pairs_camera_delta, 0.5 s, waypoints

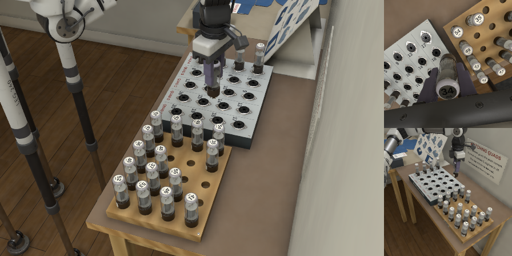R 54 -128 1037, 2 73 69, -60 56 -58, 29. Base. Camera 861, -1 -72 -69

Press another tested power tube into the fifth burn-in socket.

position x=+104 y=-85 z=+142 rotation rx=+0.2 ry=-11.0 rz=-11.2 grip=-8 | base forward=+0 left=+0 turn_left=+0.0
